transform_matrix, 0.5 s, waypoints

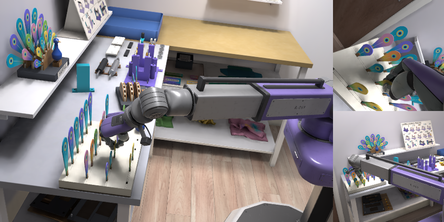R 759 266 47, -1 -40 -91, 100 8 -5, 0, tips 15 40 121, 23 53 121, 7 52 122, -8 29 70, -16 30 61. Base. Camera 611 1123 698, 1 -86 -51, -99 -7 11
matrix: -0.096 0.995 -0.013 0.759 0.911 0.083 -0.404 0.266 -0.401 -0.051 -0.915 0.047; gripper: 0.000; thumb: 0.015 0.040 0.121; index: 0.023 0.053 0.121; middle: 0.007 0.052 0.122; ring: -0.008 0.029 0.070; little: -0.016 0.030 0.061
base: 0.000 0.000 0.000

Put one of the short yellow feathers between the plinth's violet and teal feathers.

matrix: -0.096 0.995 -0.013 0.759 0.911 0.083 -0.404 0.265 -0.401 -0.051 -0.915 0.096; gripper: 0.001; thumb: 0.017 0.053 0.116; index: 0.022 0.048 0.119; middle: 0.006 0.046 0.119; ring: -0.008 0.028 0.065; little: -0.017 0.031 0.057
